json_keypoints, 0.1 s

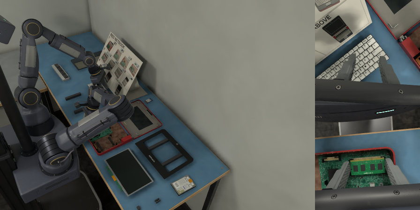R 285 17 27, -35 0 -94, -1 100 0, 66. L 475 169 99, 25 -23 -94, -68 -74 0, 44. Base. Camera -8 -1016 1160, 44 58 -68, 83 -56 5
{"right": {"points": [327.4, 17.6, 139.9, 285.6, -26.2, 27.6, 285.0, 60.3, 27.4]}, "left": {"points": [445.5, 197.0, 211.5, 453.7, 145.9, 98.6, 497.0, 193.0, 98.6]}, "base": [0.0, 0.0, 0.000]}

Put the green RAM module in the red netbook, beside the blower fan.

{"right": {"points": [326.9, 17.7, 139.0, 285.2, -33.5, 26.7, 284.5, 68.0, 26.5]}, "left": {"points": [445.5, 196.8, 211.5, 453.8, 145.7, 98.6, 497.0, 192.8, 98.6]}}
